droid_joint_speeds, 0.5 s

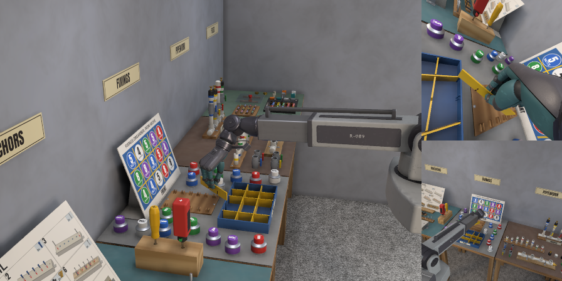R joints 13 85 158 35 -69 -72, 731 -44 897, 1 -1 -100, 63 77 0, 0, tips 15 41 122, 24 55 121, 7 53 123, -8 29 65, -17 31 57. Torso joints 657. Base. Camera 428 1379 1639, 20 -91 -36, -98 -21 -1

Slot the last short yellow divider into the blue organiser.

[0.04, -0.02, -0.075, 0.03, -0.66, -0.94, 1.00, 0.000, 0.000, 0.000, 0.000, 0.000, 0.000, 0.000, 0.000, 0.000, 0.000, 0.000, 0.000, 0.000, 0.000, 0.000, 0.000, 0.000, 0.000, 0.000]
